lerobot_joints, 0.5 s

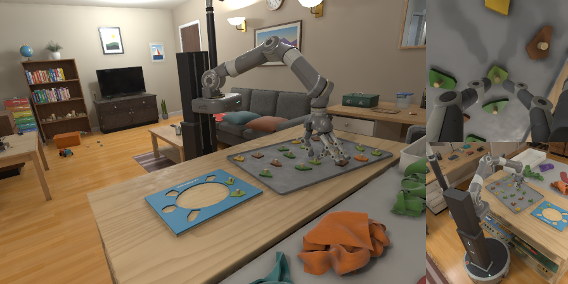R joints -15 64 -46 75 28 71 -40, 713 -127 52, -1 0 -100, 95 -31 -1, 19, tips 0 -22 176, 30 122 159, 0 20 178, -30 123 159. Torso joints 792. Base. Camera 1021 -1159 476, -62 72 -32, 77 63 -8
{"j1.pos": -15.4, "j2.pos": 64.3, "j3.pos": -46.2, "j4.pos": 75.2, "j5.pos": 28.4, "j6.pos": 71.4, "j7.pos": -39.8, "grip.pos": 13, "thumb_x.pos": 0.0, "thumb_y.pos": -22.4, "thumb_z.pos": 176.2, "index_x.pos": 30.3, "index_y.pos": 122.4, "index_z.pos": 159.1, "middle_x.pos": 0.0, "middle_y.pos": 20.0, "middle_z.pos": 178.3, "ring_x.pos": -30.3, "ring_y.pos": 122.8, "ring_z.pos": 158.8, "t1.pos": 791.7, "forward.pos": 0.0, "left.pos": 0.0, "turn_left.pos": 0.0}

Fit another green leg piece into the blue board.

{"j1.pos": -15.1, "j2.pos": 65.6, "j3.pos": -45.3, "j4.pos": 75.1, "j5.pos": 29.7, "j6.pos": 69.6, "j7.pos": -39.4, "grip.pos": 0, "thumb_x.pos": 0.0, "thumb_y.pos": -15.0, "thumb_z.pos": 176.1, "index_x.pos": 30.3, "index_y.pos": 124.4, "index_z.pos": 157.1, "middle_x.pos": 0.0, "middle_y.pos": 13.1, "middle_z.pos": 178.4, "ring_x.pos": -30.3, "ring_y.pos": 125.4, "ring_z.pos": 156.2, "t1.pos": 791.7, "forward.pos": 0.0, "left.pos": 0.0, "turn_left.pos": 0.0}
